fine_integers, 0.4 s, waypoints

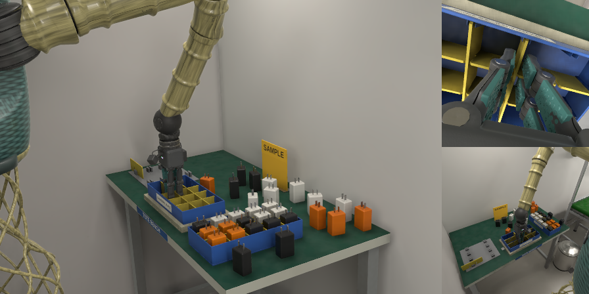R 557 -192 58, 0 0 -100, 35 94 0, 13. Base. Camera -500 -1354 674, 71 64 -29, 66 -75 -5
55665,-19239,5820,5570,30882,40,1299,0,0,0

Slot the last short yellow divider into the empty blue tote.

57096,-15690,9227,3575,31175,83,2800,2,0,-1
